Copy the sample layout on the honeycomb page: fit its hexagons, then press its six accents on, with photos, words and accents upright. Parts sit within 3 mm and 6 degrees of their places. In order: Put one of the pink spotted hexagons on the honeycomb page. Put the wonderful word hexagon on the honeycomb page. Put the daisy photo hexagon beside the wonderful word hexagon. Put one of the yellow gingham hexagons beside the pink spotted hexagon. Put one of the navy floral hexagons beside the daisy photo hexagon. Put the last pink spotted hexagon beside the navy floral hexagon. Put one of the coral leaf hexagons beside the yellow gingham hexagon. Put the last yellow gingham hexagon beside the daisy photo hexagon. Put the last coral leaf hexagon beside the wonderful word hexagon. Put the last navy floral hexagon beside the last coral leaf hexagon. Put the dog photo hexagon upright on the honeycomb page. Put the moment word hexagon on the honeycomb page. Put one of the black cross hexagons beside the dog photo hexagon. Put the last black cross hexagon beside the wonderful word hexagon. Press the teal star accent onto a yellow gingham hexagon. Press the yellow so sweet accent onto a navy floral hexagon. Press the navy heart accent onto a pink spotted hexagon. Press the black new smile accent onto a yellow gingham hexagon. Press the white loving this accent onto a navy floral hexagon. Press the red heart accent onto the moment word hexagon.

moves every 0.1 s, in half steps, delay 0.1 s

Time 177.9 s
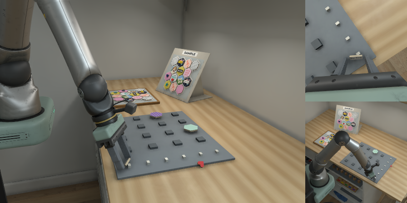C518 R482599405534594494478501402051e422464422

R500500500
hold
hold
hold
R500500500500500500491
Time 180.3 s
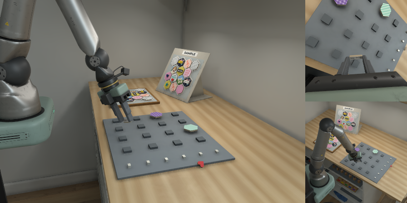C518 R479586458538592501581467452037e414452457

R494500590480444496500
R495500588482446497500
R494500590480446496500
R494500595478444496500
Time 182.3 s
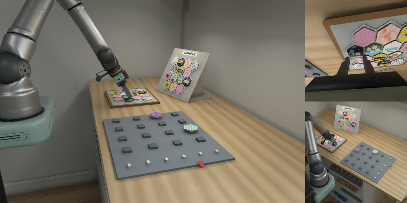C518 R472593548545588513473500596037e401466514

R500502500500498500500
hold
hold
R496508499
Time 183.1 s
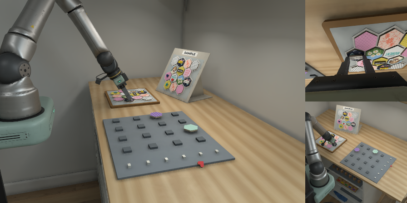C518 R472596548545588513471500596037e401469518

R502504501
hold
hold
R500500500
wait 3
R500500500500500500510
R500500500500500500507
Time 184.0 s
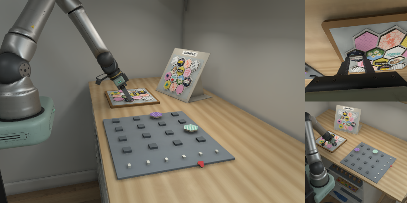C518 R472596548545588513471500596037e401469518

hold
hold
R500500500499500502500
R500498500496500509500
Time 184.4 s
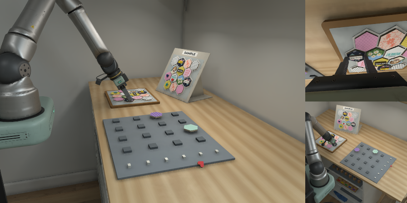C518 R472596548545588513471500596044e401469518

R501492498495500517500
R503488499495500524500e584482426
R500492500493500527500e583496434
R497498501492500531500e579508443
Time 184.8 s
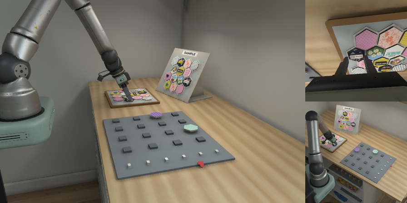C518 R472595548535593510472500596044e414466507

R498502499492500531500
R497502501492500531500e569522463
R497502501492500531500
R498500499494500526500
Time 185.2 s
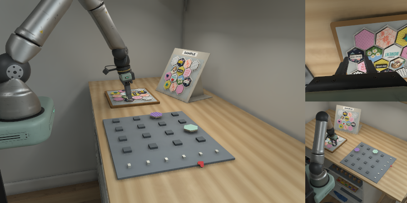C518 R472595548512599503472500596044e430469497

R498500499497500514500
hold
hold
R500500500500500500462
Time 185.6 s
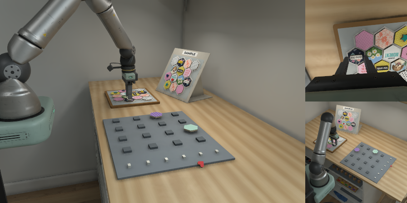C518 R471595548500600500472500596044e436472495

hold
hold
hold
R500502500
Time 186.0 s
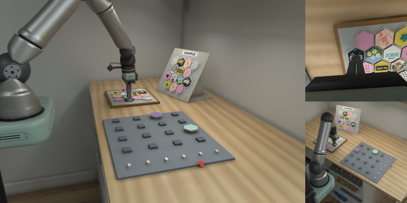C518 R471595548500600500472500596003e436472495

R500508500
R500512500
R500510500
R500508500
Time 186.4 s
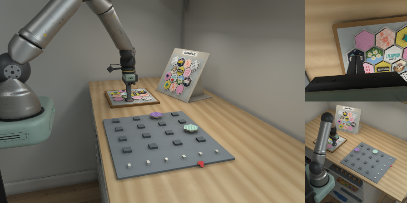C518 R471597548500600500472500596003e437473495

R500506500
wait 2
R500500500
R500492500
R501476496
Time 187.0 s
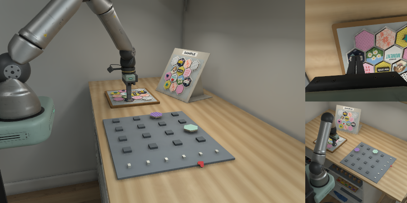C518 R471596548500600500472500596003e437473495

R505462487500502500500
R520460456502510501500
R536468422503520503525
R545480398505530504500
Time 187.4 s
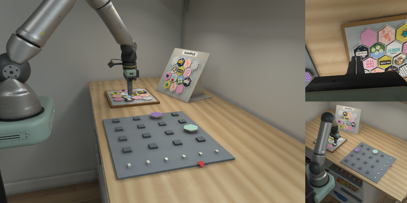C518 R476588538499600501480499598010e435467486

R548490392507536505500
R551496389506540507500
R552500387504540506500
R551502389504538506500
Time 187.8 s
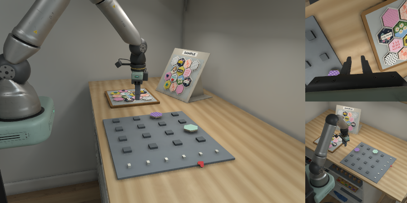C518 R487587513496600506509494599028e437465472

R549500388503538508500e514504450
R551500389503538508500e514508454
R550500391503538508500
R551500389503538508500
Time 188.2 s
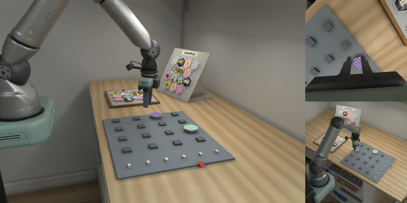C518 R497587492493599511535492593028e439466463

R551500389503538510500
R549500388503538510500
R550500386503538510500
R552500387503538510500
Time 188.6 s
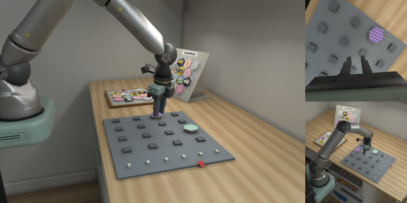C518 R509587467490598516561494579028e444471452

R551500389503536510500
R551500389500536511500
R551500389500538511500e536552463
R550502391502538512500
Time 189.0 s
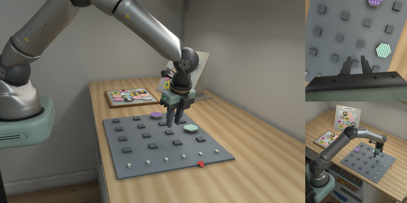C518 R522587438487597521584500554028e453483439

R549502388502536512500
R550504386499536513500
R550508393499538513500
R543520409499538513500
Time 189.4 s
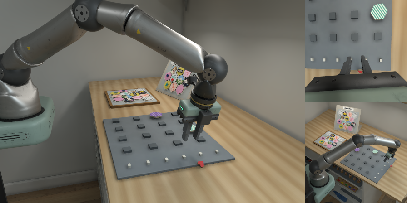C518 R532587416484595525594508532028e460496431

R533532429499534513500
R519534458500526511500
R509532484500516506500
R503518497499508502500
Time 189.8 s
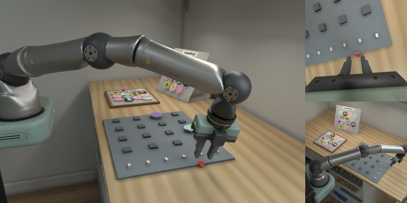C518 R538593403481594529598517510028e466521422

hold
hold
hold
R498512506
R496522509
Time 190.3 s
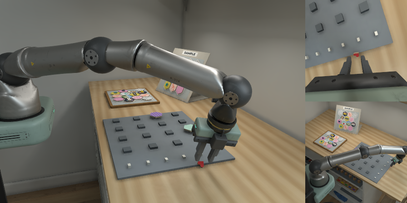C518 R538595403482594529598517507028e467524422

R496520509
R498518506
R499512504
R499508504
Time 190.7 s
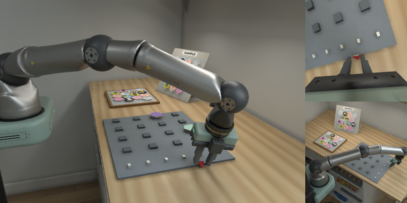C518 R537599405482594529598517507028e467523422

hold
hold
R500500500500500500492
hold
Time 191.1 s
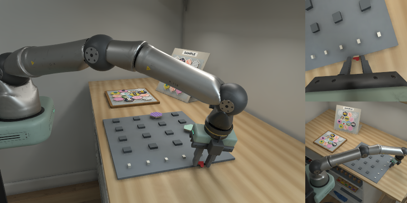C518 R537600405482594529598517507028e467523422

hold
hold
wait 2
R500502500500500500491
hold
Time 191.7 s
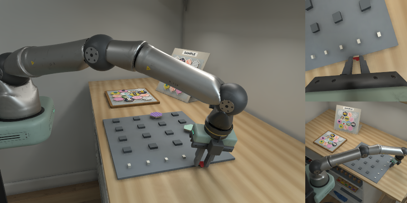C518 R537600405482594529598517507020e467522422

R500502500
hold
hold
hold
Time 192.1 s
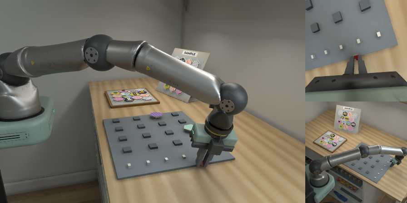C518 R537600405482594529598517507011e467523422

hold
R501498498
R501490496500500500522
R504484495
